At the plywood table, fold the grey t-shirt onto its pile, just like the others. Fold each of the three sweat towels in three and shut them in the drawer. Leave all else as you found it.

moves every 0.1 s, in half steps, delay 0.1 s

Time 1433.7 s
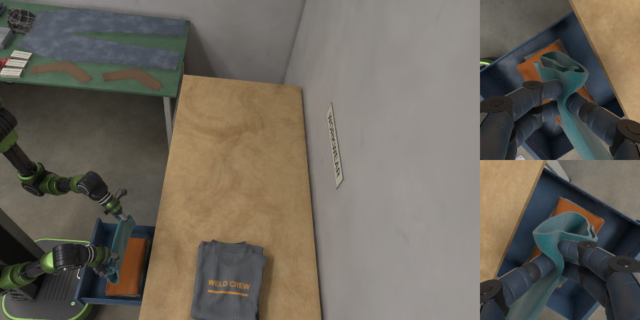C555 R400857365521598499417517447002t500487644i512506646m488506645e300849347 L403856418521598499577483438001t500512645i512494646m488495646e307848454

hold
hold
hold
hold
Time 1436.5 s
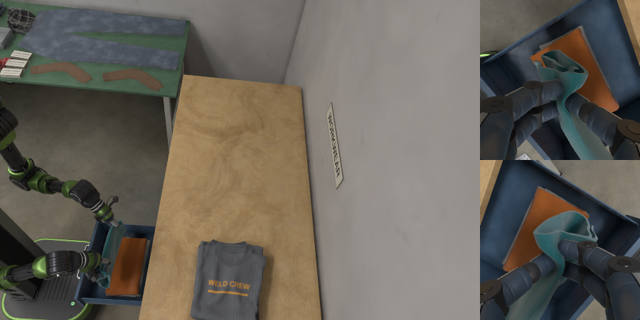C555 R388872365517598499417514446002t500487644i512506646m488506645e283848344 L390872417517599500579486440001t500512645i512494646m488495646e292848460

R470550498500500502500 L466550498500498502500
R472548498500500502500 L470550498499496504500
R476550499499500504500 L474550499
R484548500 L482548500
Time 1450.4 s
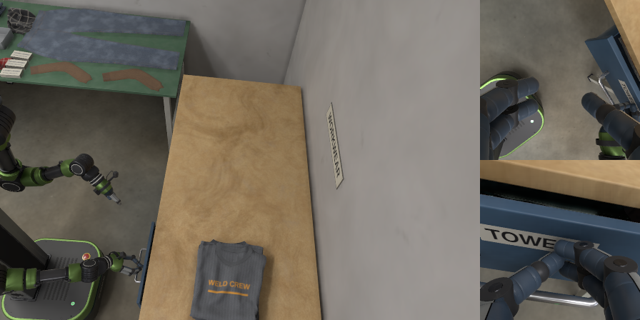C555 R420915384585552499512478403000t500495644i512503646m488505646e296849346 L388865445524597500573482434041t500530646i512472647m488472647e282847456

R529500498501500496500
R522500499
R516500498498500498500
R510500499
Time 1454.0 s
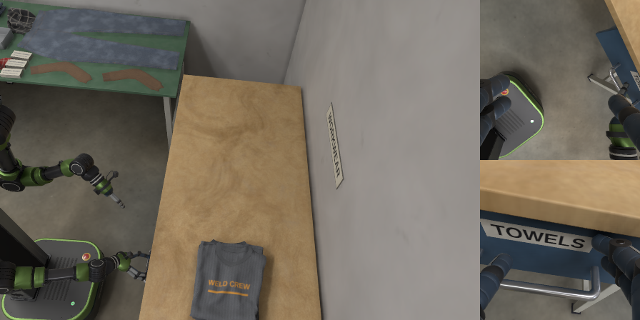C555 R427913384586551498511477403093t500440647i512548650m488552650e303848348 L388865445524597500573482434101t500559646i512442647m488442647e282847456

R441470492501500510500i500506498
R445464489505502511500i500496500
R449460485506504513500t500501500i500493501
R454456480510506513500
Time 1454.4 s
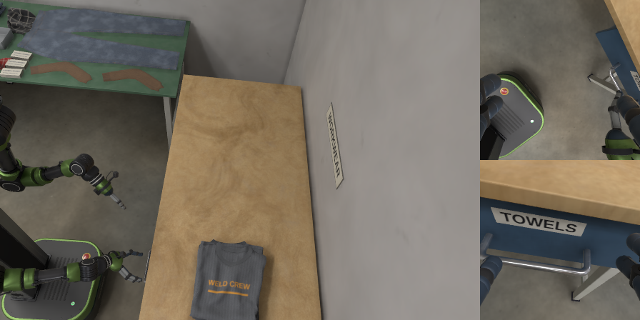C555 R418909382583556498512479403113t500435645i512568646m488562647e294849345 L388865445524597500573482434110t500564645i512437646m488437647e282847456

R457454476512506516500
R457450472514508516500
R460446469516510516500
R460446467518512516500
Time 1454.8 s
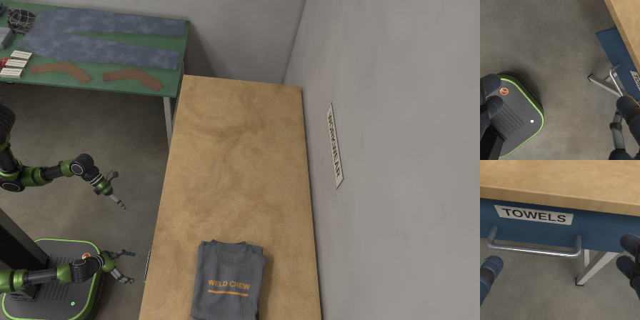C555 R411902379578563499510486401110t500436645i512564646m488562647e286848344 L388865445524597500573482434110t500564645i512437646m488437647e282847456

R462444465518514516500
R462446467518514516500
R462446467518514516500
R464448465516514516500
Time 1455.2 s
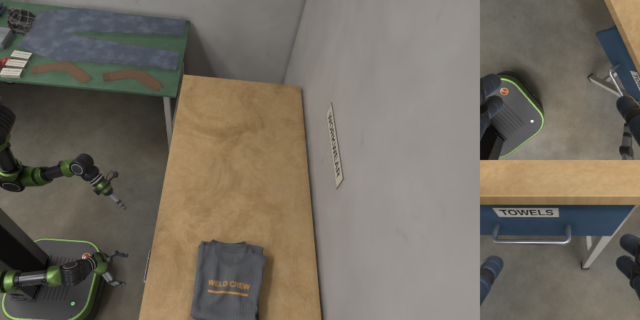C555 R404893373572570501504497400110t500436645i512564646m488562647e280847344 L388865445524597500573482434110t500564645i512437646m488437647e282847456

R464448465516514516500
R466450465514514516500
R466450465516514516500
R466452465514516516500
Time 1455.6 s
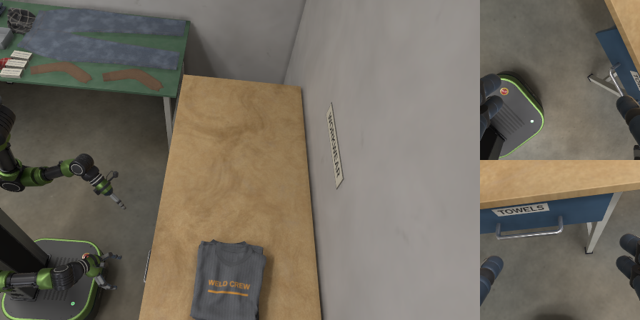C555 R399885368565576502496506400110t500436645i512564646m488562647e276847345 L388865445524597500573482434110t500564645i512437646m488437647e282847456

R466450463516516516500
R467450461514516516500
R469450462516518516500
R469452460514518516500
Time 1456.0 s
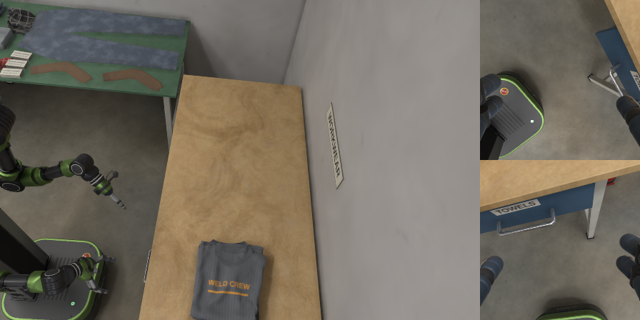C555 R393877362558581504487514402110t500436645i512564646m488562647e273846347 L388865445524597500573482434110t500564645i512437646m488437647e282847456

R471454462514518516500
R474458464512516516500
R478464469510516513500
R485474478507512509500
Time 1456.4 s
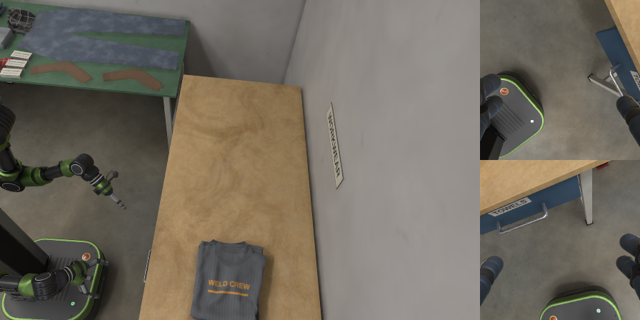C555 R389870356551586505476520405110t500436645i512564646m488562647e273846350 L388865445524597500573482434110t500564645i512437646m488437647e282847456

R490482485505508507500
R493490491
R497494496
hold
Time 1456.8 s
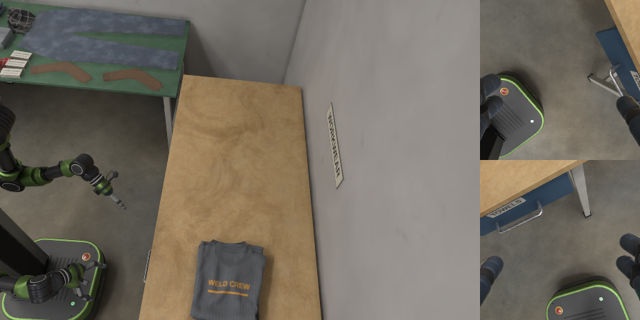C555 R387867353547588506470523407110t500436645i512564646m488562647e274846351 L388865445524597500573482434110t500564645i512437646m488437647e282847456

hold
hold
hold
hold
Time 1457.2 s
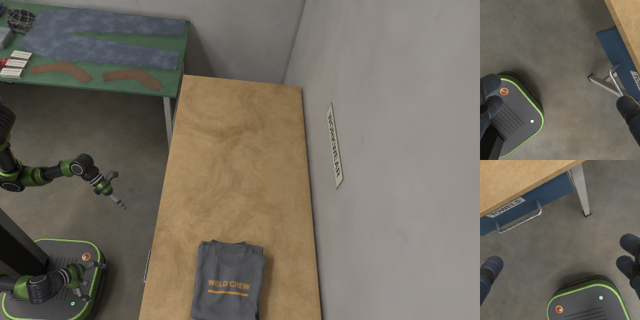C555 R387866352547588506469522407110t500436645i512564646m488562647e274846351 L388865445524597500573482434110t500564645i512437646m488437647e282847456

hold
hold
hold
hold
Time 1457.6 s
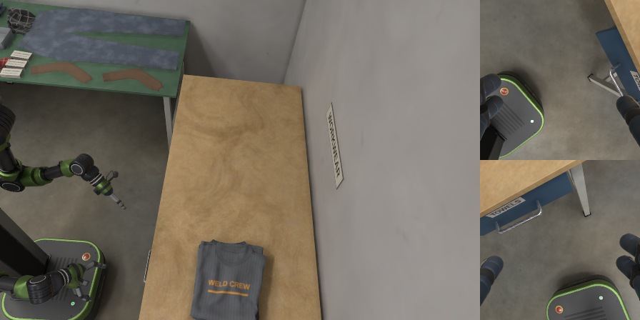C555 R387866352547588506469522407110t500436645i512564646m488562647e274846351 L388865445524597500573482434110t500564645i512437646m488437647e282847456

done
